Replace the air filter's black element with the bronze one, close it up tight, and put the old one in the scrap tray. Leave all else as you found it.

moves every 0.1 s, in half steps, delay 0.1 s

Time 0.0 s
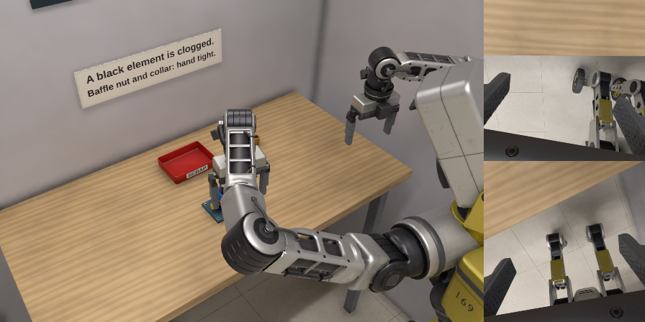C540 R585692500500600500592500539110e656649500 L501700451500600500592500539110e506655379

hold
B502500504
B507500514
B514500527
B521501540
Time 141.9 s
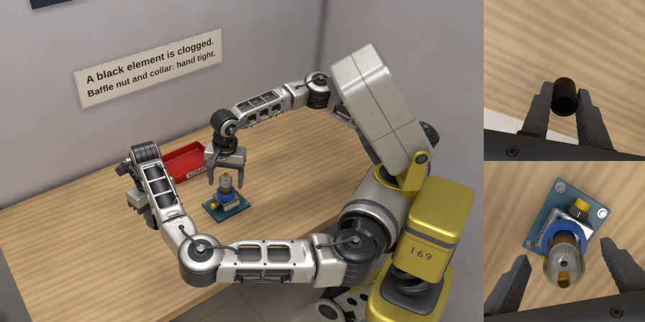C540 R491736504500600500402500520075e556677536 L448728458500600500569500572024e482688396

R512428519500512500500 L501482502
R524450537500512500500 L501480502
R535472562500512500500 L500480500
R545484579500510500500 L500480500
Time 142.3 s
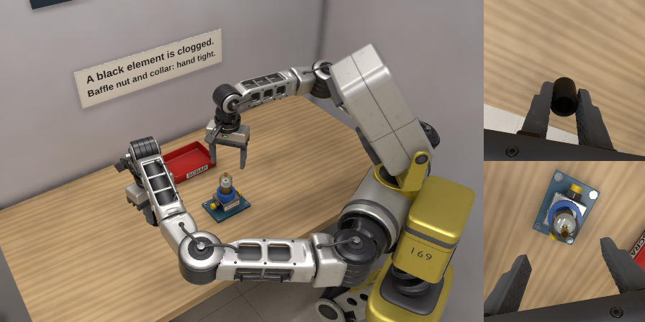C540 R494720508499600500404499529075e560669538 L448724459500600500569500572024e482686397

R551490587500510497500 L500480500
R553490588500512497500 L500480500
R553488588500512500500e565492548 L500482500
R553488588500512500500 L500484500
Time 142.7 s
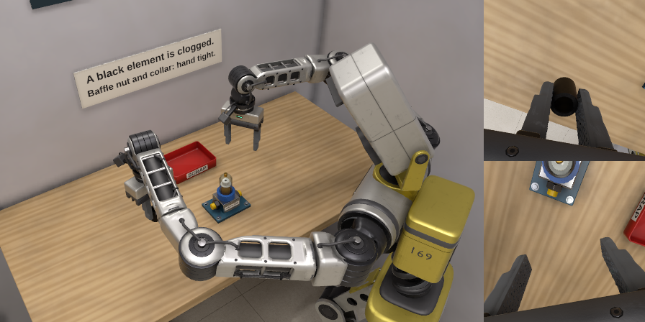C540 R504717526500600500407500537075e572668550 L448720458500600500569500572024e482684398

R553490588500512500500 L500486500
R551490589502512499500 L500490500
R547490585500512500500 L500492500
R544490574500510500500 L500494500
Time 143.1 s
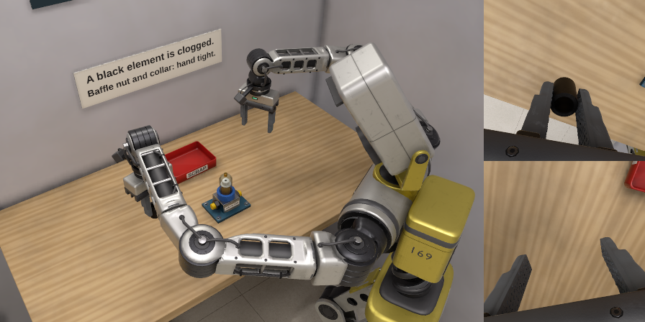C540 R516715546500600500411500546075e586668559 L448717458500600500569500572024e482683398

R533494556502508499500 L500494500
R518496534
R509498515500502500500
hold
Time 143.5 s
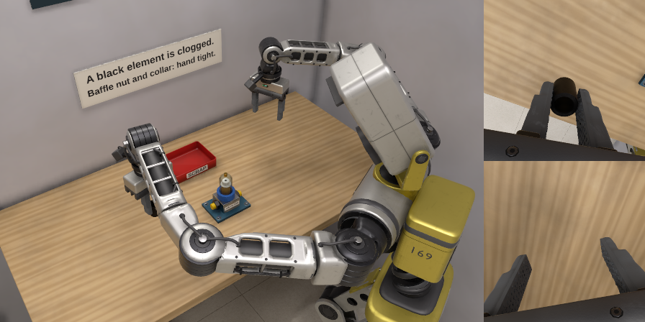C540 R523713558500600500414500551075e594669562 L448716458500600500569500572024e482682399

hold
hold
hold
hold
B501500496
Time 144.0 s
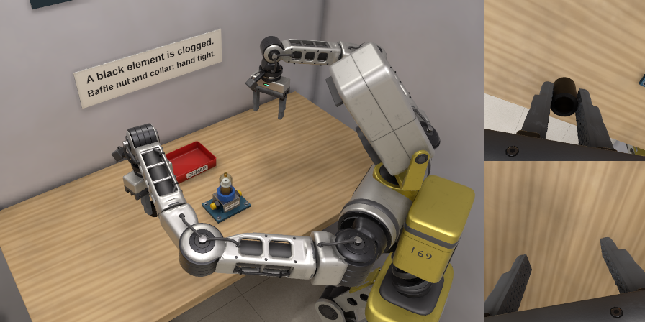C540 R523713559500600500414500551075e595669563 L448716458500600500569500572024e482682399

B505500485
R498500501 B511500469
R500502503 L501500504 B517499454
R501502504 B521499442
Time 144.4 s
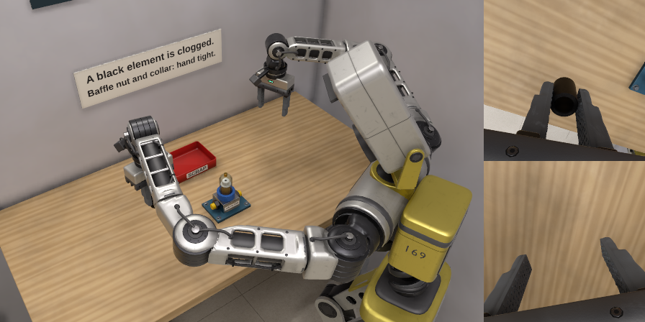C540 R528713564500600500417500556075e598669564 L447716469500600501573500568024e479682405

R502500503 B524499434
L500498503 B525499430
B525498431
B524498435
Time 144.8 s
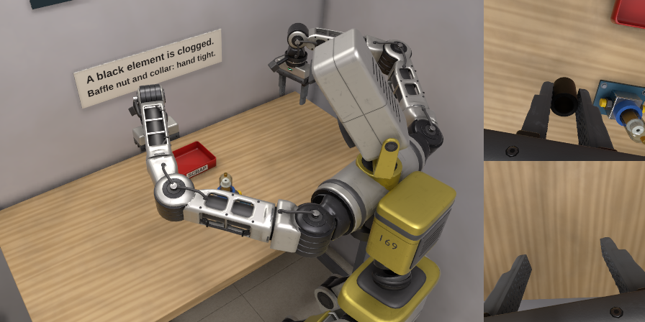C540 R546713582500600500430500572075e614669567 L447716506500600500586500552024e466682435

R502500499 B521499443
B516499455
L499500496 B510499470
R499498498 B504500486
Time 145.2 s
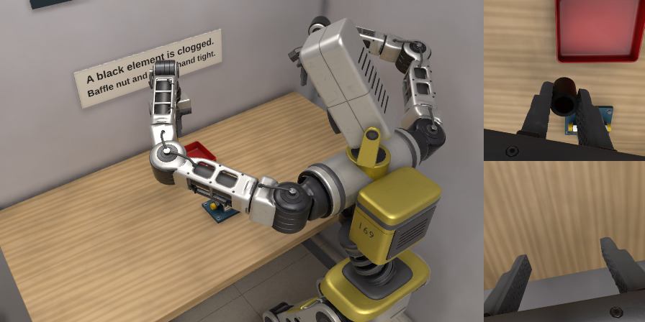C540 R563713594500600500442500582075e629669568 L453716534500600500593500538024e460682463

R496498498 L498500494
hold
hold
R501502502
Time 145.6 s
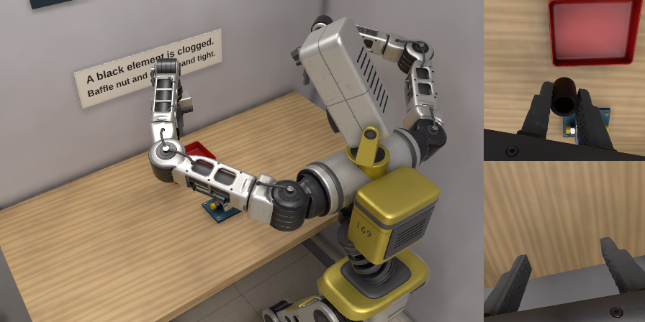C540 R564713594500600500443500582075e630669568 L453716535500600500593500537024e459682466

hold
hold
L502510506
L505522516500498500500
L510542530500496500500
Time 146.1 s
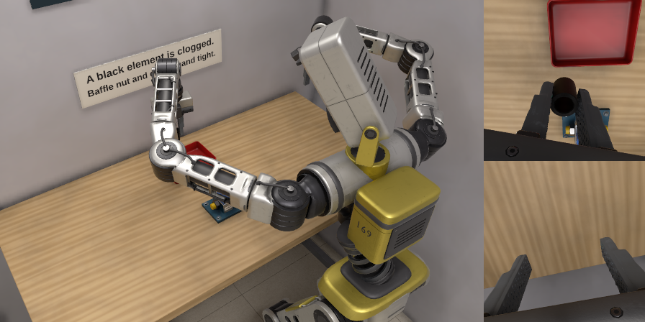C540 R564713594500600500443500582075e630669568 L453716535500600500593500537024e459683466

L514560542500496500500
L519568548500496500500
L518564547500494500500
L512548536
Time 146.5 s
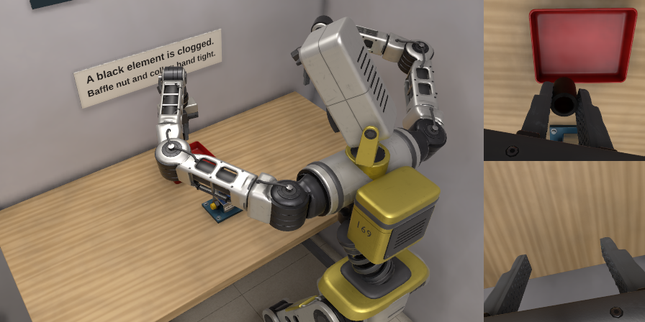C540 R564713594500600500443500582075e630669568 L456728544500600500592500539024e462688473

L506530521501498502500
L503514508
hold
hold
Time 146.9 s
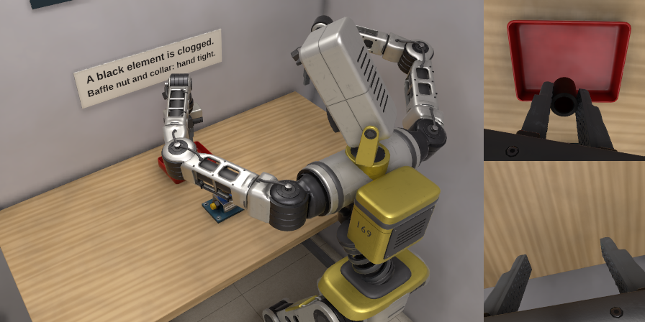C540 R564713594500600500443500582075e630669568 L458736549500600500591500541024e465691477

hold
L498512504
L499528508500498500500
L500554513
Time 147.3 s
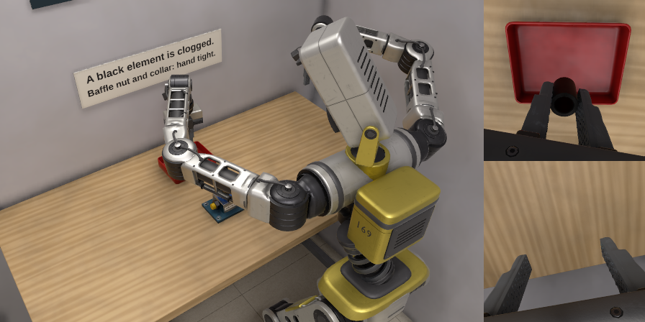C540 R564713594500600500443500582075e630669568 L458737549500600500591500541024e465691478

L498570514500496500500
L499570508500496500500e506526505
L500558503500496500500
L500538500
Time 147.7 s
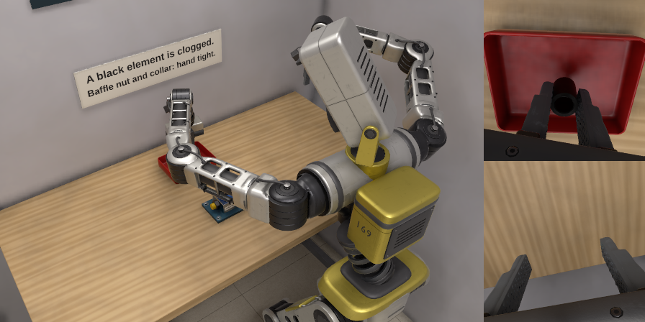C540 R564713594500600500443500582075e630669568 L458751552500600500590500544024e467697480

L500522500500498500500
L500508500
L500502500
hold
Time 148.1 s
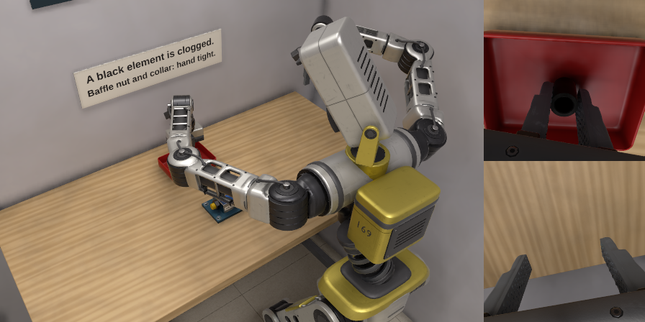C540 R564713594500600500443500582075e630669568 L458756552500600500589500545024e467700480

hold
L500500500500500500514
hold
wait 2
L500492500500502500500
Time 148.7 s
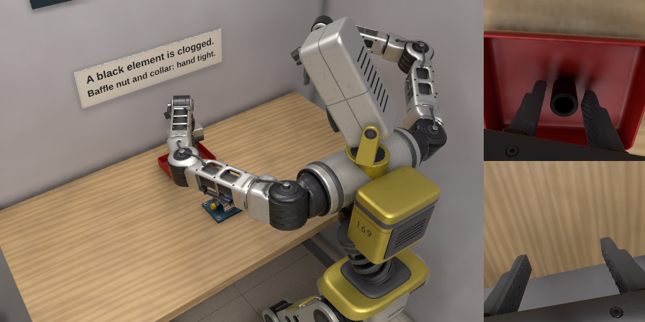C540 R564713594500600500443500582075e630669568 L458756552500600500589500545038e467700480

L500480500500504500500
L500456500500506500500
L500428500500510500500
L504410495500512500506
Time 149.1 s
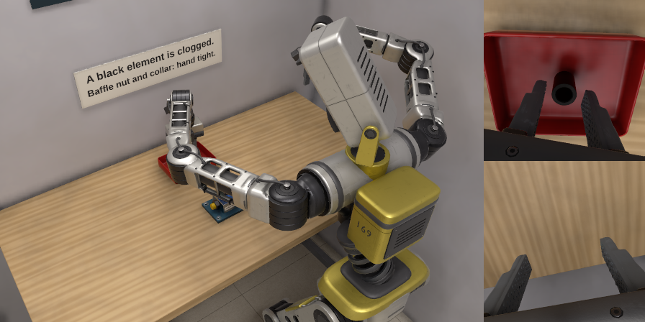C540 R564713594500600500443500582075e630669568 L458749552500600500591500542038e467698480

L509402485500514500500
L518406468500514500515e482456471
L531416451500514500500e475462454
L537430439499514498515e474474449
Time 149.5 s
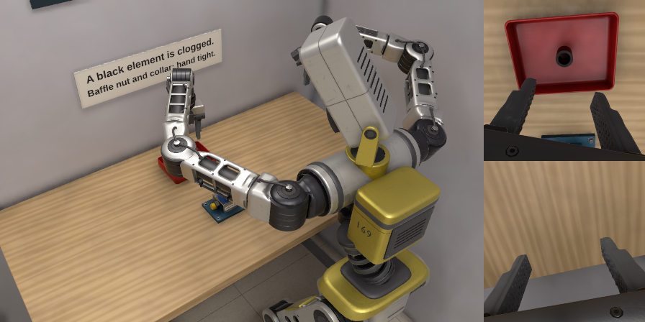C540 R564713594500600500443500582075e630669568 L461729547500600500595500532059e464689477

L538440435499514498500e476472445
L535456443499512498506e482470453
L525472461499508498500e489474466
L514486479e495482481
